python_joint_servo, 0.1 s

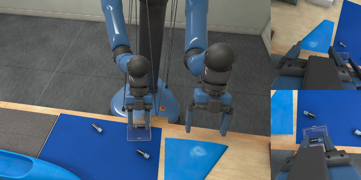R joints -24 44 84 -8 -96 11, 703 33 34, 54 10 -83, 18 -98 0, 49. L joints 2 59 80 0 -110 0, 752 244 146, 47 2 -88, 5 -100 0, 94. Torso joints 545. Camera 1119 84 702, -66 -10 -74, -16 99 0
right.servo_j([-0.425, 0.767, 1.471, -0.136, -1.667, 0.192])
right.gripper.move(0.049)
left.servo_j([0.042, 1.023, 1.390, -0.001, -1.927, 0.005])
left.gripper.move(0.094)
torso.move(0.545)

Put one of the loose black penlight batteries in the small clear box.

right.servo_j([-0.425, 0.750, 1.469, -0.135, -1.648, 0.194])
right.gripper.move(0.035)
